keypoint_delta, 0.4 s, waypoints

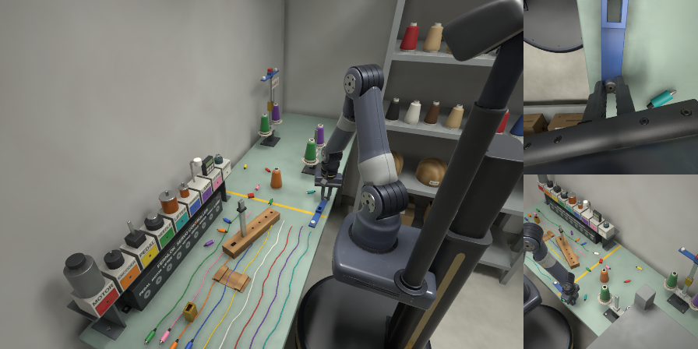R 266 809 984, -1 100 0, -99 -1 14, 15. Base. Camera 830, -1 57 82, 100 2 0

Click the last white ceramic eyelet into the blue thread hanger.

R500497501485501501514501497
